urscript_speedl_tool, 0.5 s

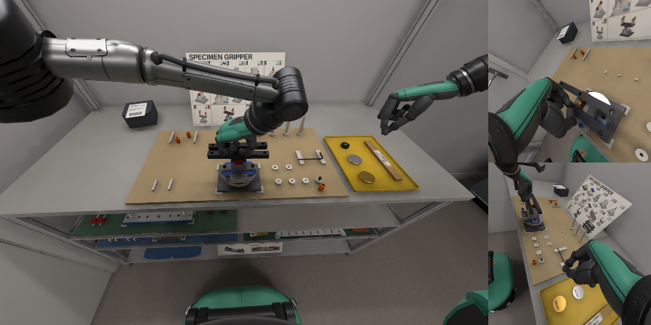R 376 258 351, -23 94 -25, -74 0 67, 0, tips 9 46 123, 22 48 123, 6 44 68, -10 41 60, -21 40 54. L -17 311 315, -1 100 0, 88 1 -47, 0, tips 18 -36 106, 19 -55 107, 7 -43 73, -10 -40 65, -21 -39 58. Base. Head -3 40. Camera 462, 0 74 67, 100 -1 0

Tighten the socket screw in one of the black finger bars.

speedl(in_tool([0.000, 0.000, 0.000, 0.00, 0.00, 0.00]), a=5) # right
rq_move(254) # right
set_thumb([0.006, 0.040, -0.018]) # right
set_index([0.005, -0.037, -0.018]) # right
set_middle([0.000, 0.001, -0.003]) # right
set_ring([0.000, 0.002, -0.004]) # right
set_little([0.000, 0.001, -0.002]) # right
speedl(in_tool([0.004, -0.004, 0.002, -0.01, 0.00, 1.61]), a=5) # left
rq_move(255) # left
set_thumb([0.001, -0.007, -0.003]) # left
set_index([0.002, 0.006, -0.002]) # left
set_middle([0.000, 0.000, -0.008]) # left
set_ring([0.000, -0.002, -0.006]) # left
set_little([-0.001, -0.002, -0.005]) # left
set_base([0.000, 0.000, 0.000])
set_head([0.00, 0.00])
